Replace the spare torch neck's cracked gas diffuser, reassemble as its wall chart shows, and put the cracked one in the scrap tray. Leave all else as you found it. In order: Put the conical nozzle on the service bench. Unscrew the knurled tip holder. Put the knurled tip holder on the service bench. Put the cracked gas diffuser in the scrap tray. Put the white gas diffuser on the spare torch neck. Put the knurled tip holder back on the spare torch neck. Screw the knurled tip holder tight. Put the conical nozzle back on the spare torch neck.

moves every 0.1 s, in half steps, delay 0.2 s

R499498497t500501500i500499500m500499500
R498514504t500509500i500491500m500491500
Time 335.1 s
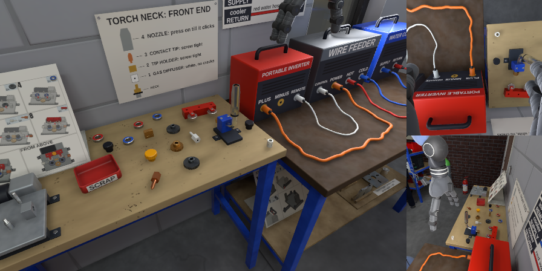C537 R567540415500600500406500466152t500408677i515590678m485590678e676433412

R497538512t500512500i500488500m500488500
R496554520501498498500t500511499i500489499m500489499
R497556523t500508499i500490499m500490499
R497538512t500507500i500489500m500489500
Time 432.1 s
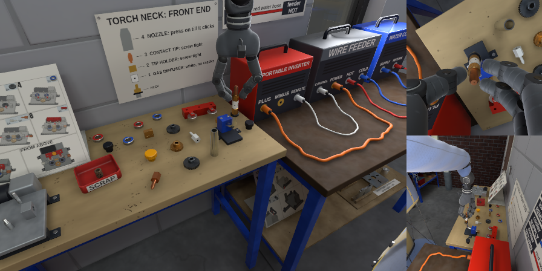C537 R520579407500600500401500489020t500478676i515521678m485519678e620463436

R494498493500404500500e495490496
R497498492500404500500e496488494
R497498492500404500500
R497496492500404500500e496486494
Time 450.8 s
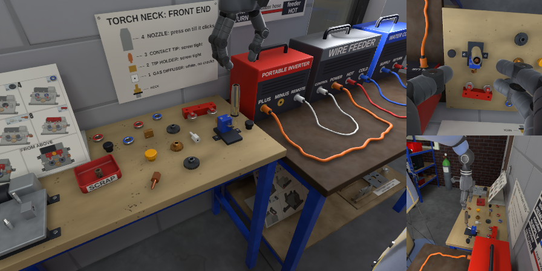C537 R521553406500600500411500454060t500458677i515540678m485540678e626441424

hold
hold
hold
hold
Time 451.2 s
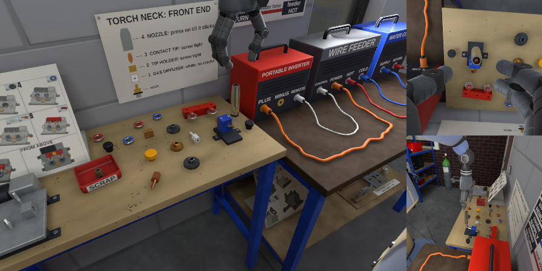C537 R521553406500600500411500454060t500458677i515540678m485540678e626441424

hold
hold
hold
hold
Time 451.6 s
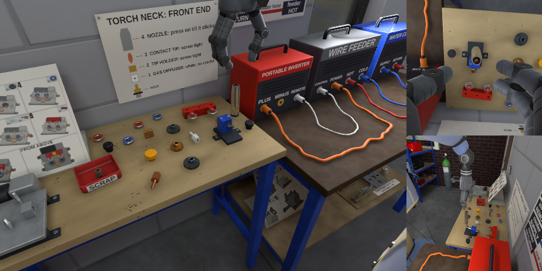C537 R521553406500600500411500454060t500458677i515540678m485540678e626441424

done
